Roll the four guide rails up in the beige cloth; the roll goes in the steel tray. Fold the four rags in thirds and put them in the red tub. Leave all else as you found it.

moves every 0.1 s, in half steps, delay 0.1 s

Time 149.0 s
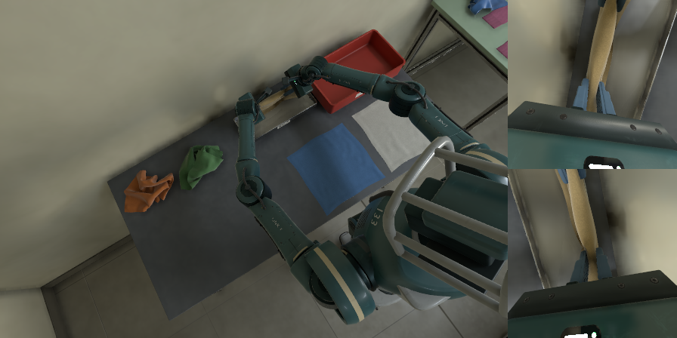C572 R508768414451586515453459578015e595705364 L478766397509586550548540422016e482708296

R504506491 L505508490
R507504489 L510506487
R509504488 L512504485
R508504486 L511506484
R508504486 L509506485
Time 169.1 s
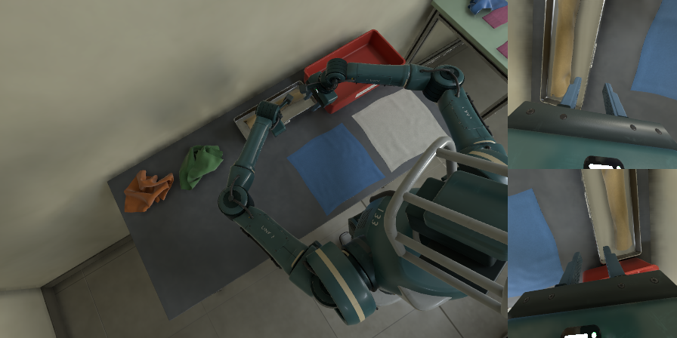C572 R533756392474597504449483584040e619699372 L497758372508597525551517416041e471700287

R556510473498500485500 L532512464488498503500
R561520477498502485496 L531518462488500503497
R562530478498502485500 L530526461488500503500
R560538479499500487497 L531532462488500503500
R554538481499500487500 L532538461486500504500
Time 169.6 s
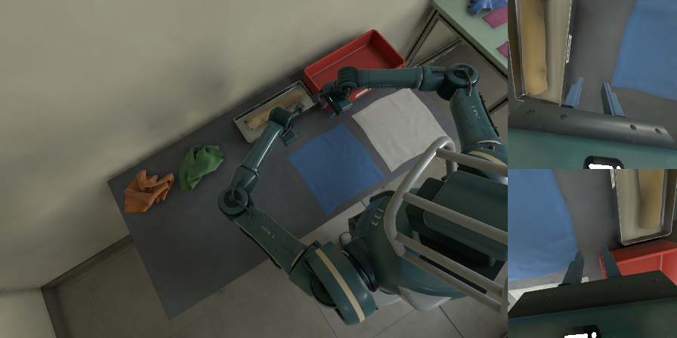C572 R548761385487599502448491585030e628698372 L505763362505599513552509415035e471701287

R546540483499500487500 L531540462487500506495
R534540483498500489500 L528538466489498505500
R528544485498500492496 L525534468490498504497
R524544485498500492500 L523532472492500502500
R520540487498500492500 L517526478494500501500
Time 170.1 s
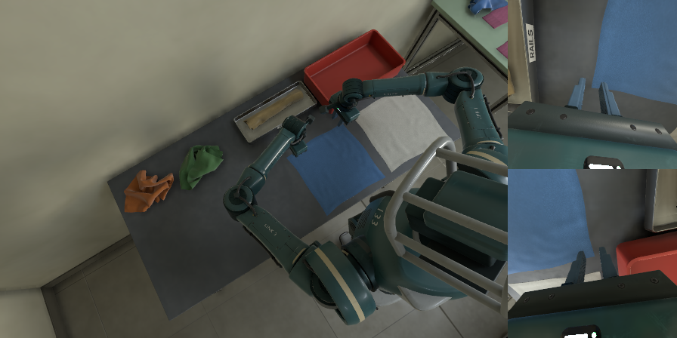C572 R559772380497600501448497585026e633702371 L513773353501600503552502415027e473705288

R514530489 L512518485494500501500
R509520492501500497500 L506510491
hold
R500502500499500498497 L500502500500500500497
R498498501500500500497
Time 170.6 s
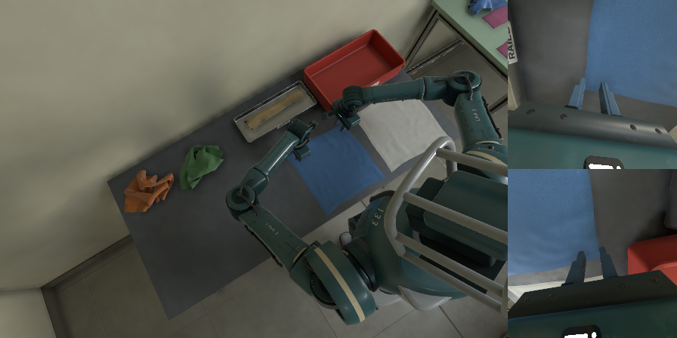C572 R562777378500600501448500585024e634704371 L515776350500600500552500415027e474707289

R498498501500500500500
hold
R500500500
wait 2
R503506501 L499504498
R504510502 L496510498
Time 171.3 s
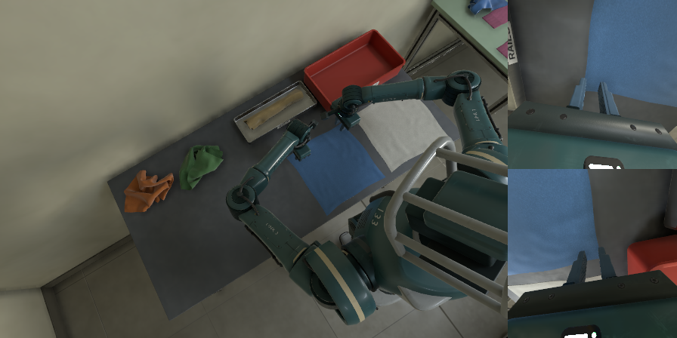C572 R561777378500600500448500585023e633704371 L515776350500600500552500415024e474707289

R507516503 L495516496
R506518501 L496518498
R503518501 L497518499
R501518502 L497518499
R501516502 L499516498
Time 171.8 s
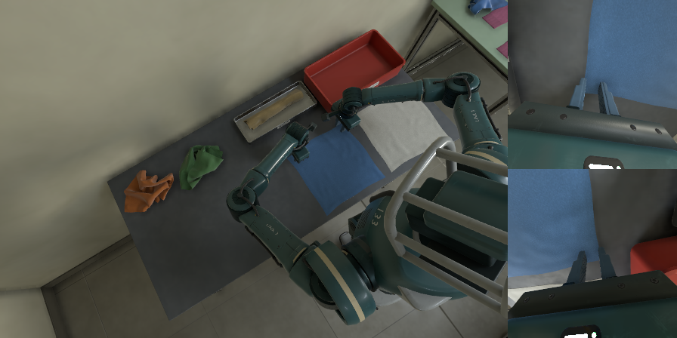C572 R562781379500600500448500585023e634706370 L514780349500600500552500415024e475709288

R502514499 L499514498
hold
L500506500
hold
hold
R502504499500500500496 L502504499500500500495
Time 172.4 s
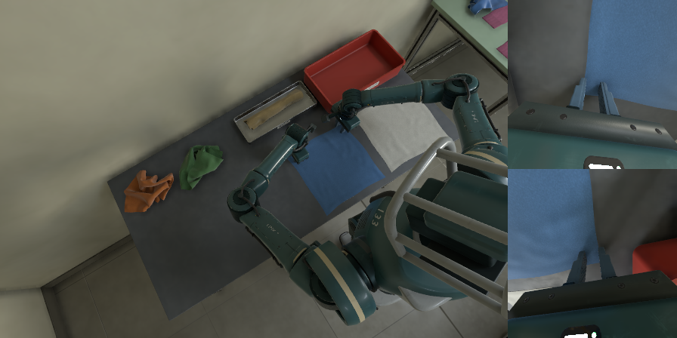C572 R563783379500600501448500585023e634707370 L514782349499600500552500415024e475710288

R502504496500500500490 L502504496500500500490
R504504495 L504504495
R504504495498502501497 L503504493499500498496
R504504495 L503504493
R504504495499500498497 L503504493500500500497
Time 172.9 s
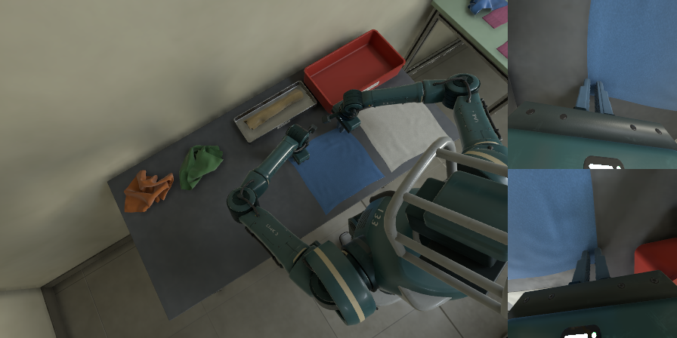C572 R563783378500600500448499586010e634707370 L514782348500600500552500415010e475710288

R503504493 L503504493
R503504493 L503504493500500500503
hold
hold
hold
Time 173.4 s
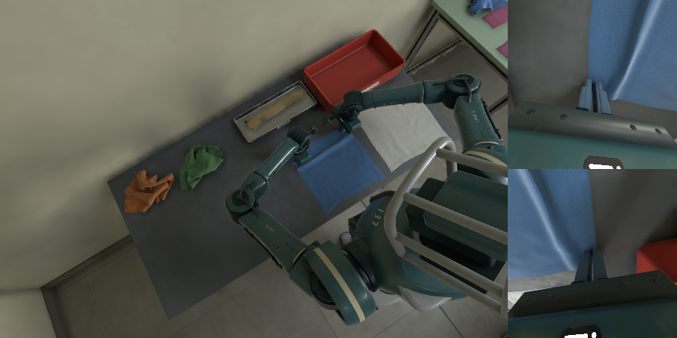C572 R564783377500600501448500585005e635707370 L515782347499600500552501415006e474710287

R502504499498500501495 L500504500497500499495
hold
hold
L501504497500500500500
hold
hold
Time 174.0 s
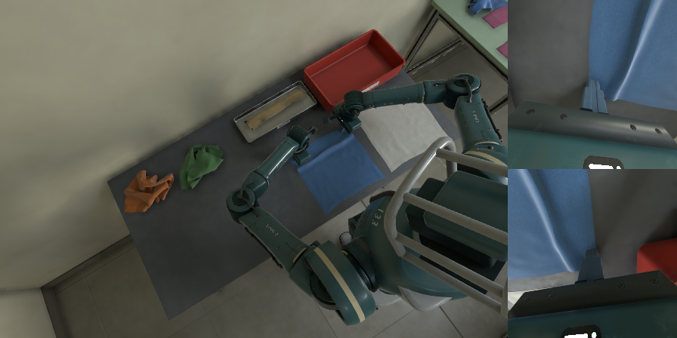C572 R564783377500600500448500585000e635707370 L515782347500600500552500415000e474710288

L500504500
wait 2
R502498499 L501498497
R503492498500502500510 L501492497500500500510
R502486499500502500507 L501488497500500500507
R501484497500502500513 L501486497500502500515
R502490496 L504492495
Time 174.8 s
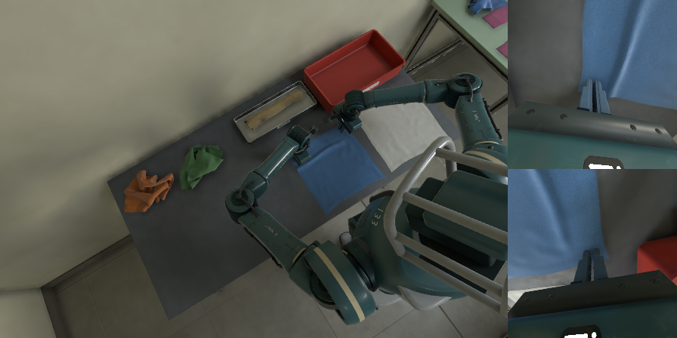C572 R564782377500600500449500586004e636706370 L515781347500600500552500415008e474709287

R504496495500500500519 L506496494499500498517
R505498492 L506498491
R505500492500500500512 L505500490502500499512
R503500493 L504500491
R502500496 L503500493500500500500
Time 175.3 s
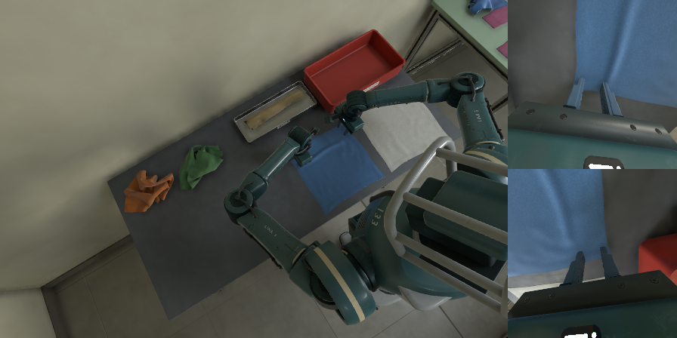C572 R565780375500600500449500586034e637706370 L516779345500600500551500414034e473709286

hold
R502500499 L502500499
hold
hold
R496504505 L497504507
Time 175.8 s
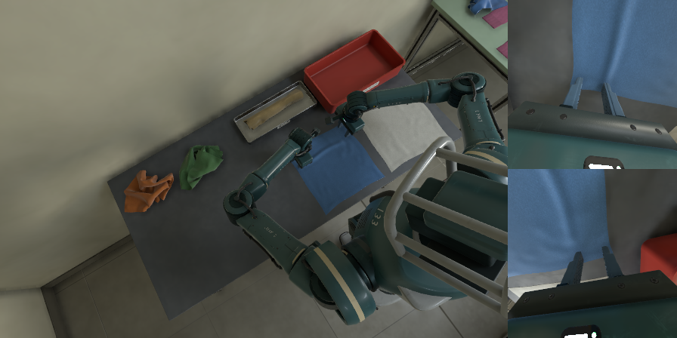C572 R565780375500600500449500586036e638706370 L517779344500600500551500414036e472709286

R493508511500500500497 L492508514500500500497
R491512512 L491510515
R492512510 L491510512
R497512507 L495512508
R499510503 L498510504
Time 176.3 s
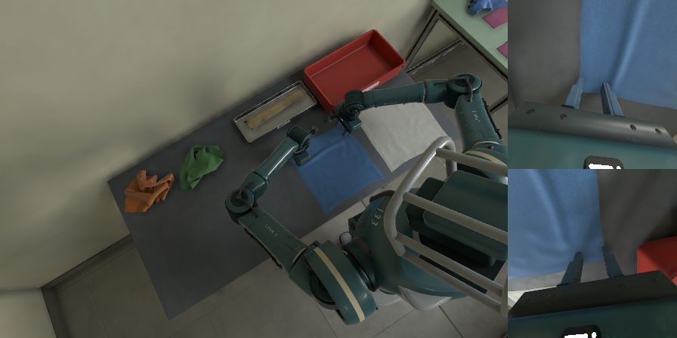C572 R564783377500600500449500586036e636707370 L515781347500600500551500414033e474709287

L499506503
R500504500
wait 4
R500504500500500500495 L500504500500500500495
R500504500500500500490 L501504497500500500490
R501506497
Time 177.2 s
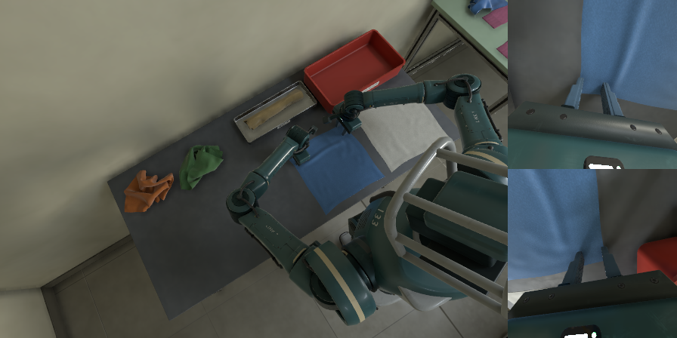C572 R564783377500600500449500586030e635707370 L515782347500600500552500414032e474710287

hold
hold
R502504499499500498493 L501504497500500500493
hold
R502506499
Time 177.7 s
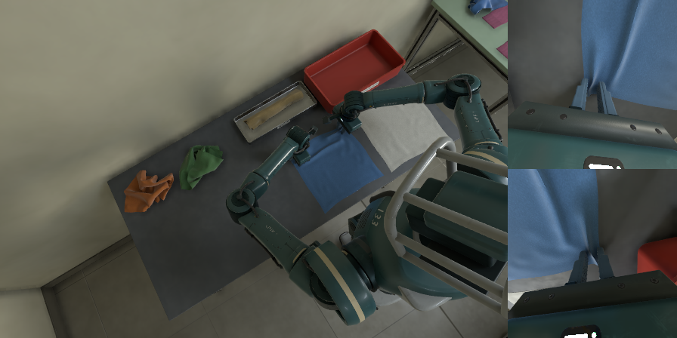C572 R564783377500600500449500586016e635707370 L515782347500600500551500414016e474710287

hold
R503504498498500501495 L501504497500500500495
hold
hold
R502506499
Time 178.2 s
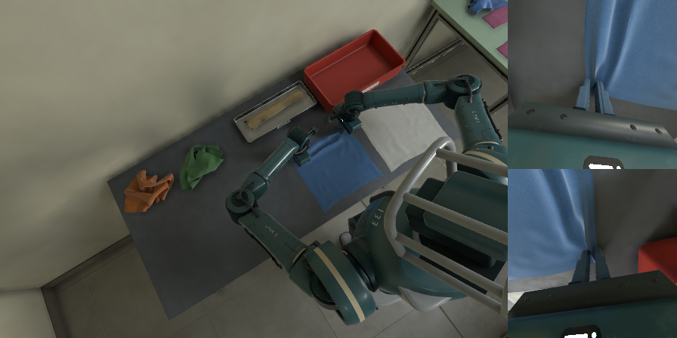C572 R564783377500600500449500586011e636707370 L515782347500600500551500414011e474710287

R502506499500500500497 L501504497500500500497
R502506496500500500504 L501504497500500500497
R502506496499500498509
hold
hold
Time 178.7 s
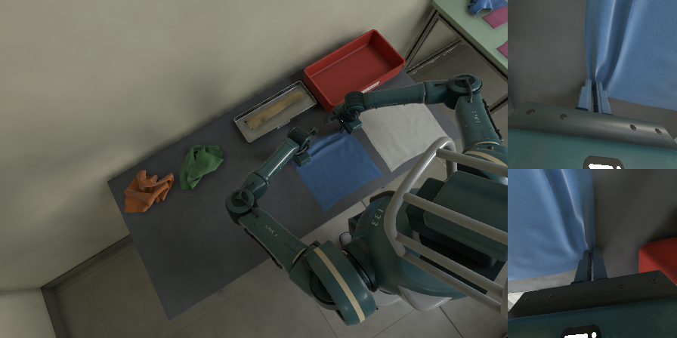C572 R564783376500600500449500586006e636707370 L515782347500600501551501414007e474710287

hold
R502504499500500500495 L499504498497500499495
hold
hold
hold
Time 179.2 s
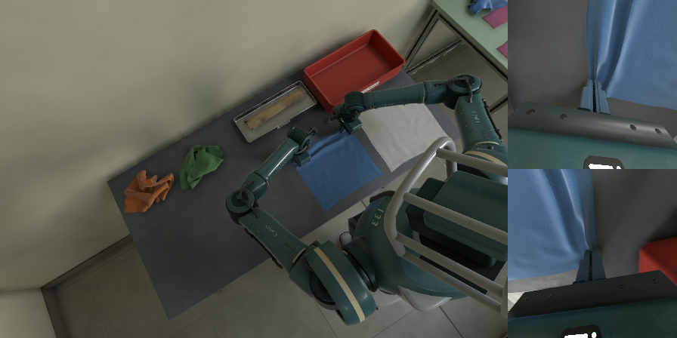C572 R564783376500600500449500586002e636707370 L515782346500600500551500414002e474710287

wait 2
R503498498 L501496497501498502500
R504488495 L502488496
R504478495503500501500 L502478496503500501500
R505472492504500502500 L503472493504500502500
R506472491505500504500e515480502 L504472491504500502500
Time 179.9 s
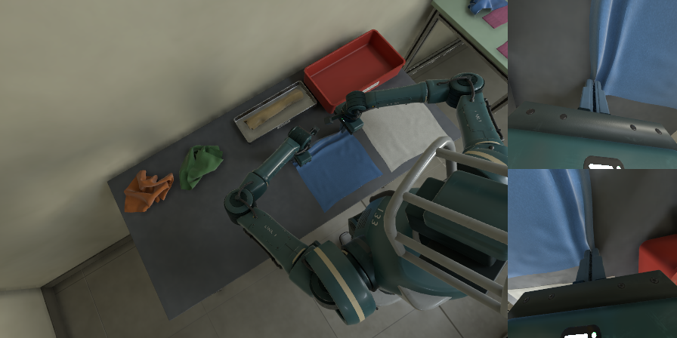C572 R565780375499600501449499586002e637706370 L516779346499600501552501414002e473709287

R506472491505500504500 L506474491504500502500
R509476488507500503500 L507476489507500503500
R509476485507500503500 L509476485508500505500
R512480481508500505500 L511480479508500505500
R511482479508500505500 L512482478508500505500
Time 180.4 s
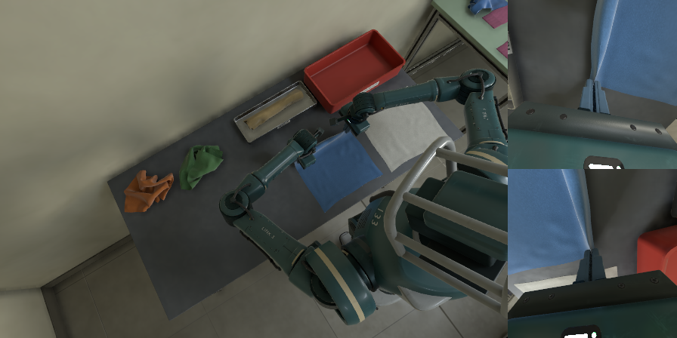C572 R567773372496600507449492586002e642702370 L518772342496600507552508415002e470705285

R514488477508500505500 L514488477508500505500
R514494477510500505500 L514492477509500506500
R515498474510500505500 L515496474510500505500
R515498472510500505500 L515496472510500505500
R517498471509500506500 L517498471509500506500
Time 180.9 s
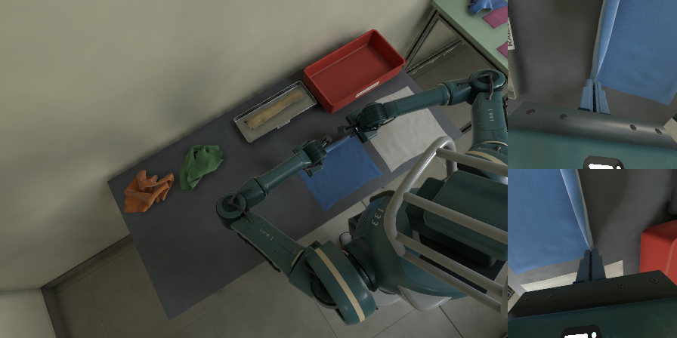C572 R571771366491598515450482585002e647701368 L521769336491598515551518416002e468704283

R518500472508500505500 L518500472508500505500
R518506472508500505500 L518506472509500504500
R515512472509500504500 L515512472509500504500
R515518472510500505500 L515518472508500505500
R516522476508500505500 L515520474508500505500
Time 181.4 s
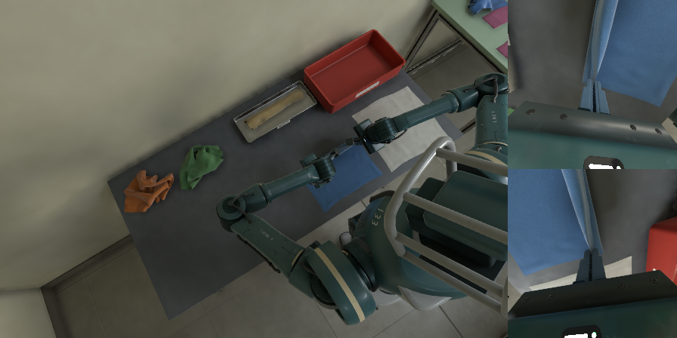C572 R575772358486596523451473583002e652703366 L526771329487596523550527418002e468706282

R512524481505500504500 L513522480508500505500
R508524486507500503500 L509524485
R505526490 L507526489504502502500
R505526492504500502500 L505526492504500502500
R504522495 L505522492504500502500
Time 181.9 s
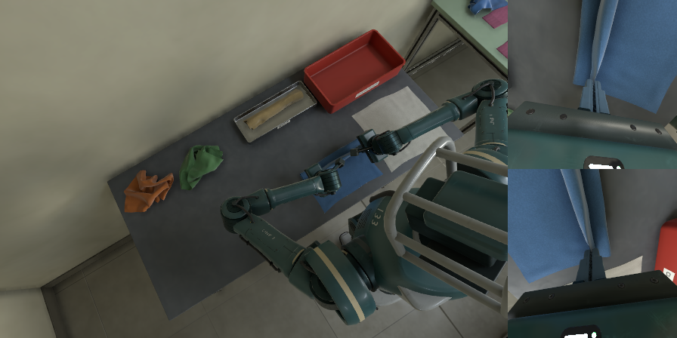C572 R578779354484595528452468581002e654707364 L529777324483595528549533419002e470711281

R504518495 L502518496
R501508497501500502500
L500504500
hold
hold
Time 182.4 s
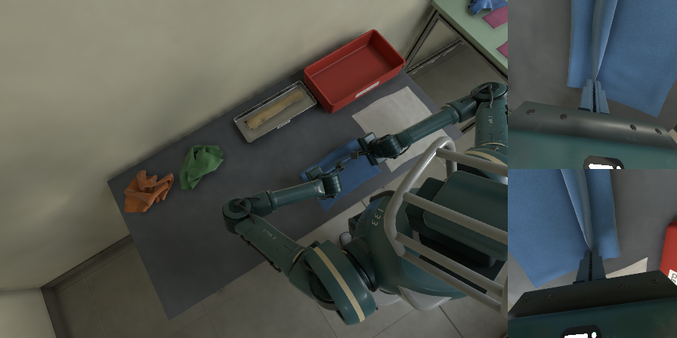C572 R578782353482594529452466581002e655709364 L529780324483594529549534419002e470713281

R496500505 L496498505
R493500511499500498500 L495498510497500499500
R491500515496500498500 L491500515496500498500
R491500515495500496500 L492500514495500496500
R493500511493500497500 L491500512493500497500
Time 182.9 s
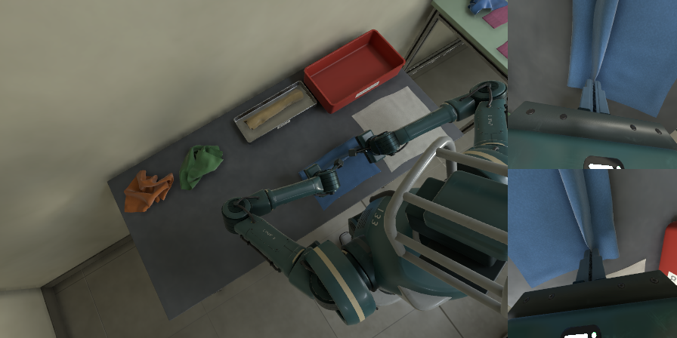C572 R577782355484595527452468582002e654709364 L528780326484595527549532419002e470713281

R495500508492500495510 L496500509492500495510
R501500502490500495509 L499500503491500494509
R502500496490498495517e494488506 L502502496490500495514
R505500492489500493500 L504502491489500493500
R507502489488500491510 L507502489489500493512
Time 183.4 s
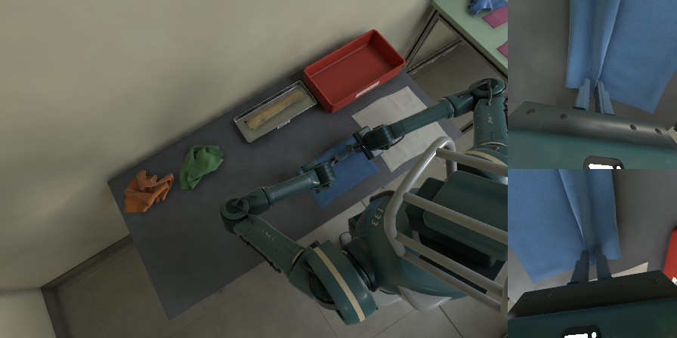C572 R576782356488597519450477584018e652707365 L527780327488597519550523417016e469711281

R508502486488500491500 L508502486487500494500
R509500485489500493500 L509500485486500492500e500494504
R510500482487500494500 L510500482488500491500
R512502478486500492503 L511502479488500491503
R514502477488500491500 L513502475487500494500
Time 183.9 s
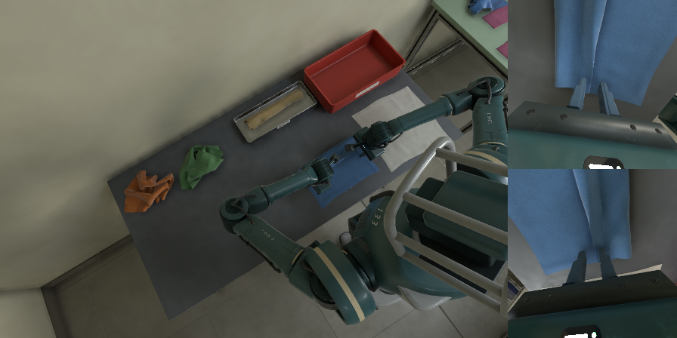C572 R579782352495600508449491586027e651706366 L530781322496600508551509415027e469711281

R513502475490500495500 L514502477490500495500
R513500475492500495500 L514500477492500495500
R514500477495500496503 L513500475493500497503
R514496477 L514496477
R514494477 L514492477
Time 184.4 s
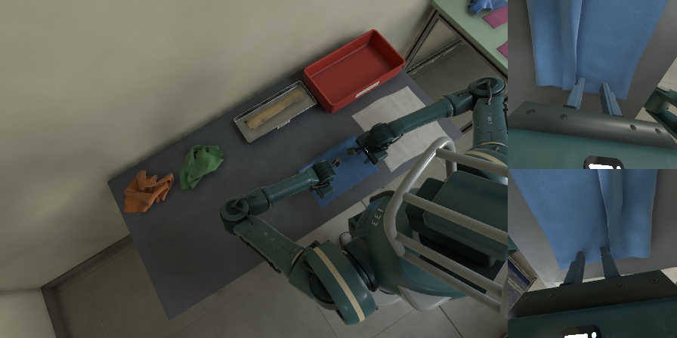C572 R582782346500600500449500586030e651707366 L533781316500600500552500414030e469712280

R514490477 L512488478
R514488477500500500503 L511488477500500500503
R514488477 L514488477
R516488476 L516488476
R516488473 L516488473
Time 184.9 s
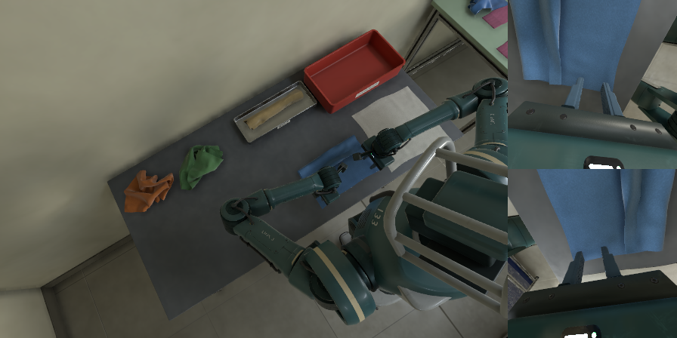C572 R586779340500600501449499586033e654706365 L537778310500600500552500414033e469712280

R516490473 L515488474
R513492480 L512490478
R508494486 L509494485
hold
R501500497
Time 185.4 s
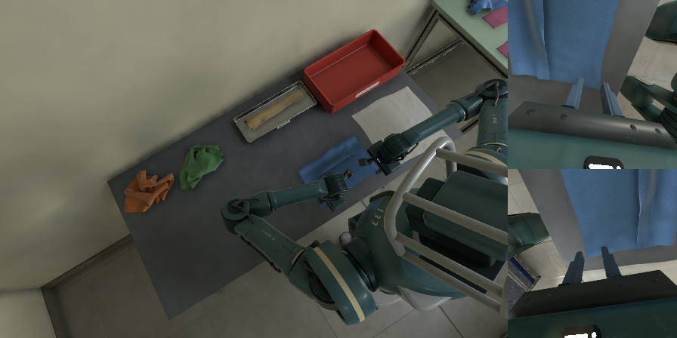C572 R589777334500600500449500586033e656706364 L540775305500600500552500414033e470713281

L500500500
hold
R499500503 L499500503
R491502512 L494504513
R482506525501500502500 L488506526503500501500
R475508536502500503500e485492507 L481510538504500502500
R471510544504500502500 L476512545506500501500
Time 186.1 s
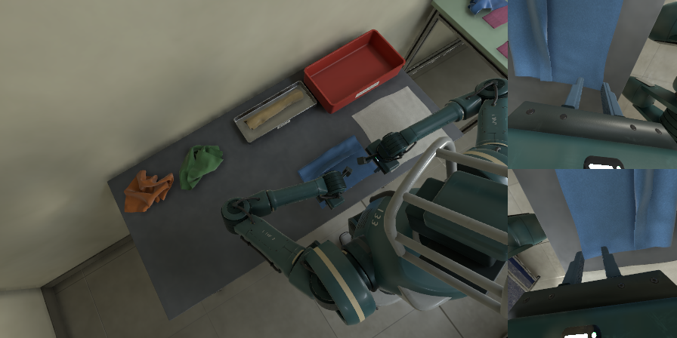C572 R588778337500600501449499586033e656706364 L539776307500600501551501414033e470713281

R471512544504500502500 L477514547506500501500
R472512538504498502500 L479514541504500502500
R480512529 L486512530
R487512520 L489510521503500501500
R491512512501500502500 L494512513
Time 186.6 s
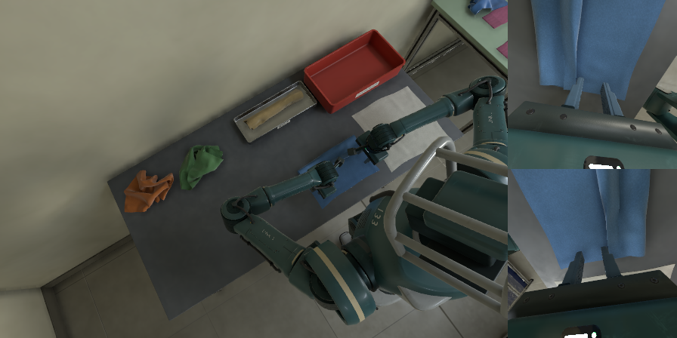C572 R581781347498600503448496585033e651706366 L534780318498600504551504414033e470712281

R495512508 L496512509
R497510507 L499510506
R498506504 L498508504
R498504501
hold
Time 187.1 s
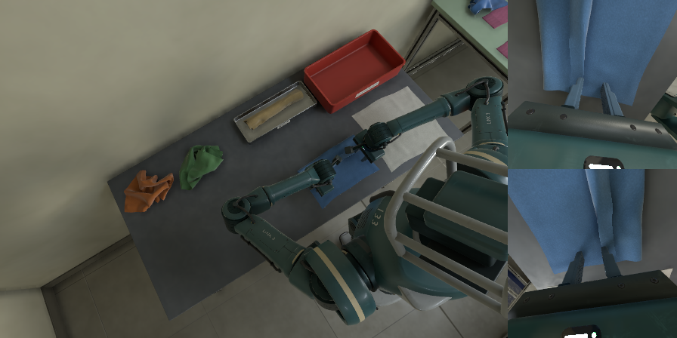C572 R579783349497600504448495585033e650707366 L533782320498600505551505414033e470713281

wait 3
R500504500500500500493 L500504500500500500493
R500504500500500500490 L500504500500500500490
hold
R501504502500502500497 L500504500500500500497
hold
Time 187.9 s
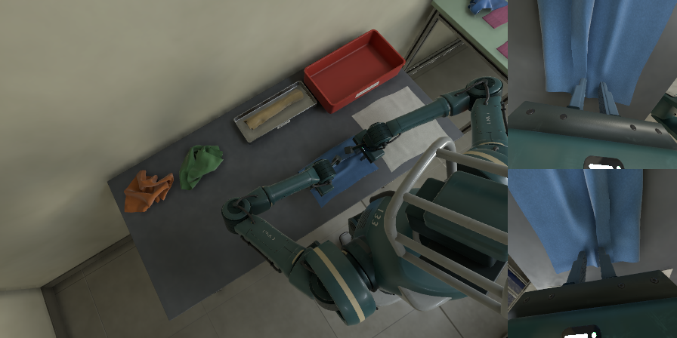C572 R579783349497600504448496585023e650707366 L533782320498600505551505414023e470713281

hold
R500504500500500500496 L500504500500500500495
hold
hold
hold
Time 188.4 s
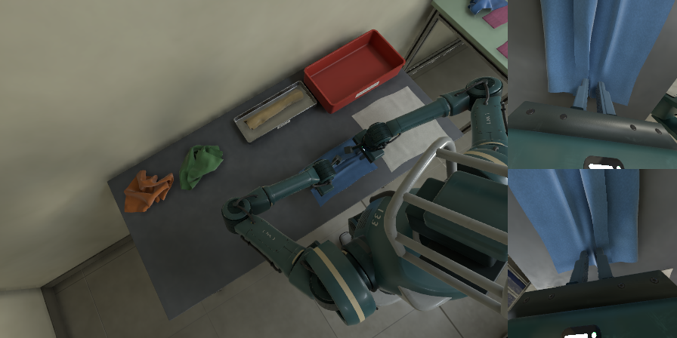C572 R579783349497600504448495586016e650707366 L533782320498600505551505414016e470713281

R500504500500500500494 L499504498500500500495
hold
hold
hold
R502504499500500500497 L499504498498500501497
L499504498498500501497
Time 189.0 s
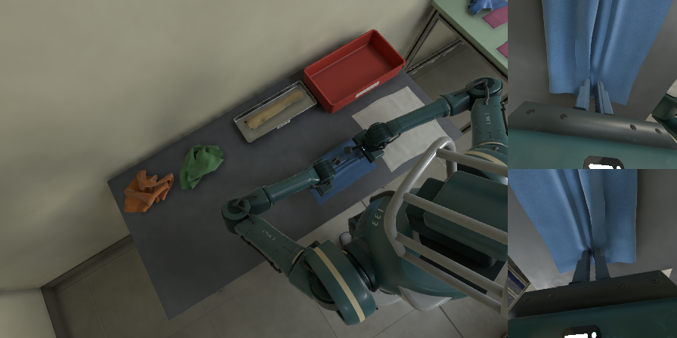C572 R579783349497600504448495586010e650707366 L533782320498600505551505414011e470713281

R502504499500500500503
hold
hold
R503504501499500498495 L499504498500500500495
hold
hold
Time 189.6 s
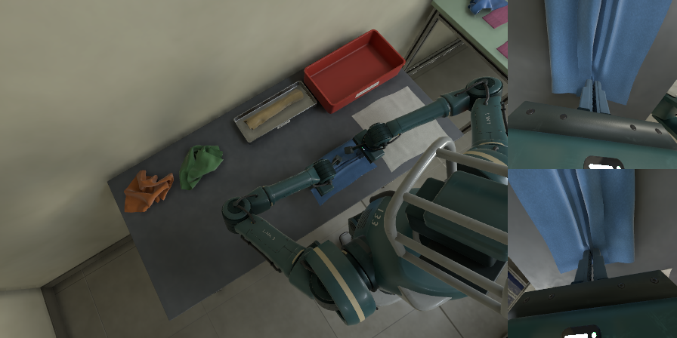C572 R579783349497600504448495585003e650707366 L533782321498600505551506414002e470713281

hold
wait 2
R503498501 L500498500
R501490502 L498490501
R498478504 L496478505
R497470507501500502500 L494470506
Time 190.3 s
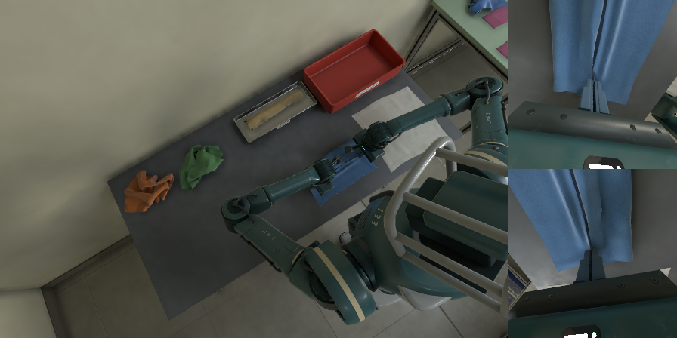C572 R579782349497600504448495585002e650707366 L532781321498600505551505414002e470712282

R497464507 L495464508
R497462507 L495462508501500502500
R495460508502500499500 L494458509
R495458508503500501500 L494458509501500502500
R495454510 L491454512
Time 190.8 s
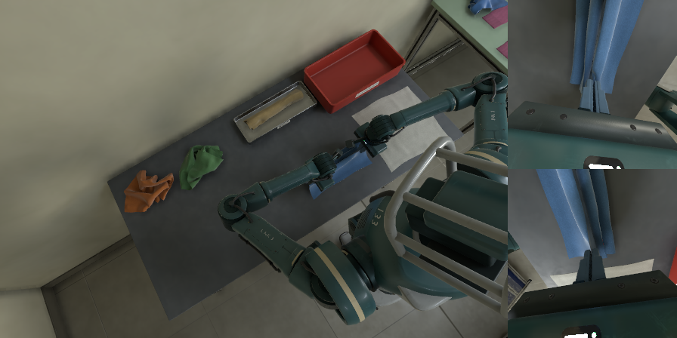C572 R578772351497600505448494585002e651703367 L531771323497600506551506414002e469707282

R494450513504500502500 L491450512504500502500
R492442517504500502500 L489442516505500504500
R490434518507500503500e499466506 L488436519505500504500
R489430521507500503500e499462506 L486430523505500504500e495452508
R488426522508500505500 L486426523508500505500
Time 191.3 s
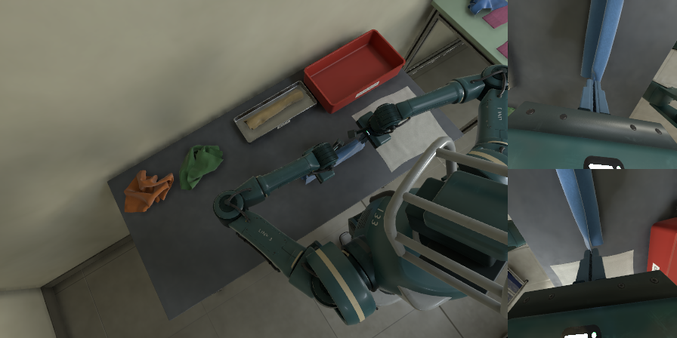C572 R576756355494599509448489585002e651696368 L529755327495599509551511415002e467700283

R487424525508500505500 L486424523509500506500
R486426523509500504500 L486426523509500506500
R488432522509500504500 L485432521508500505500
R488436522508500505500 L487436520508500505500
R490444518507500503500 L488444519508500505500
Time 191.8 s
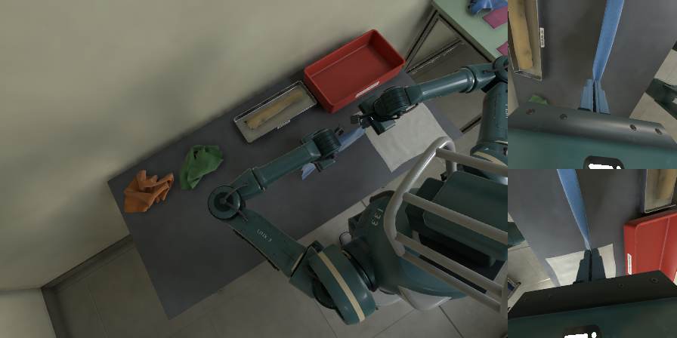C572 R572737361490598516449481584002e651688369 L525736333491598517550519416002e467688284

R492454514507500503500 L491454515505500504500
R493466511 L493468511504500502500
R496478509 L495478508
R499490506 L498490504501500502500
hold
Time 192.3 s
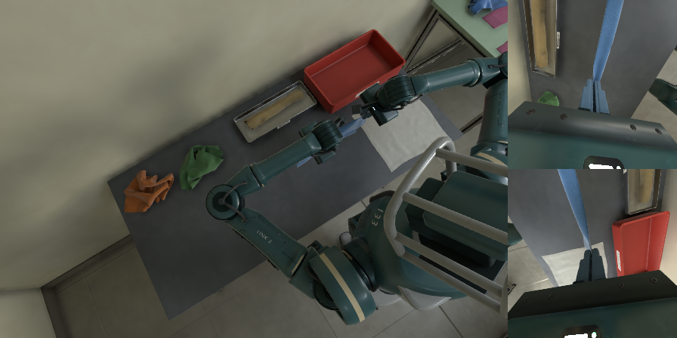C572 R570727364488597520449477583002e650683369 L523726336489597521550524417002e467682284

R500500500
hold
hold
hold
hold
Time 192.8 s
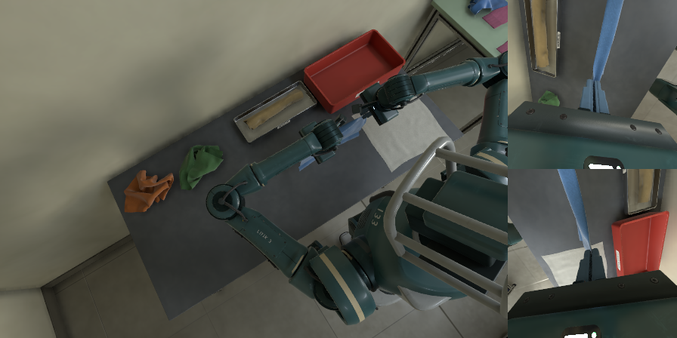C572 R570727364488597520450477583002e650683369 L523726336488597521550524417002e467681285

hold
hold
hold
hold
hold
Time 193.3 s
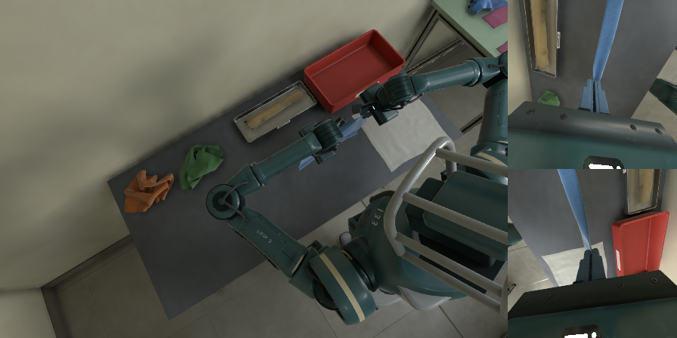C572 R570727364488597520450477583002e650683369 L523726336488597521550524417002e467682285

hold
hold
hold
hold
hold
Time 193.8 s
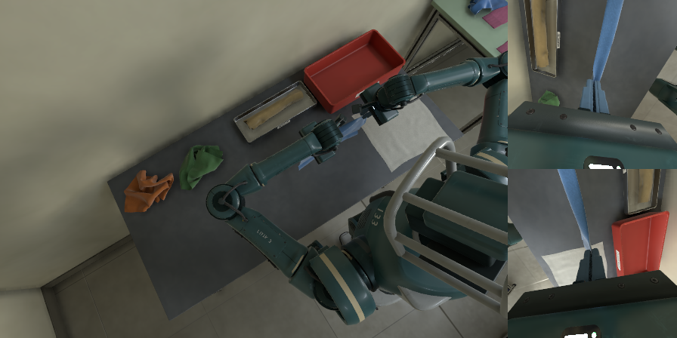C572 R570727364488597520450477583002e650683369 L523726336488597521550524417002e467682285

hold
hold
hold
hold
hold
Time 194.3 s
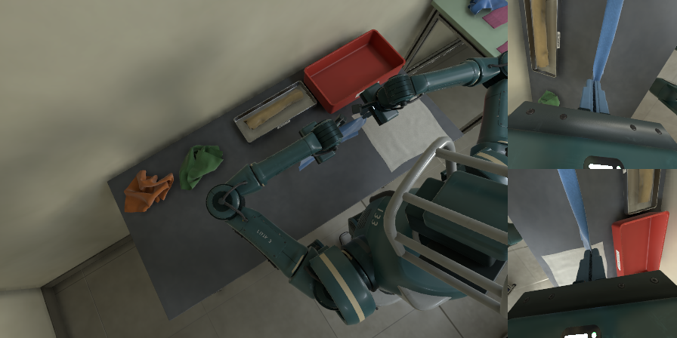C572 R570727364488597520450477583002e650683369 L523726336488597521550524417002e467682285

hold
B500499500
B500494500
B501488500
B502481500
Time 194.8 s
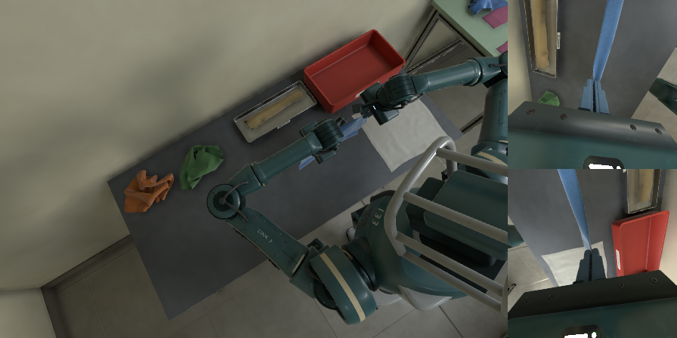C572 R571727365488597520449477583002e650683370 L524726336488597521550524417002e468682285

B502476500
B502472500
B502468500
B502465500
B502464500
